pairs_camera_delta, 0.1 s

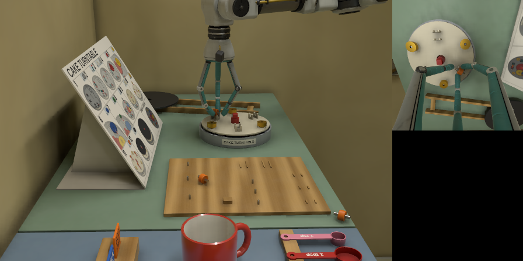R 62 -55 1279, 1 94 35, -86 -17 48, 21, tips 0 -17 200, 15 8 199, -14 8 200. Base. Camera 459, -1 -94 -35

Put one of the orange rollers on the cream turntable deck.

position x=+0 y=+6 z=+3 rotation rx=-0.1 ry=+0.6 rz=+0.1 grip=-15 thumb thumb_x=+0 thumb_y=-1 thumb_z=+0 index index_x=-6 index_y=-1 index_z=-1 middle middle_x=+5 middle_y=-1 middle_z=-1 | base forward=+0 left=+0 turn_left=+0.0
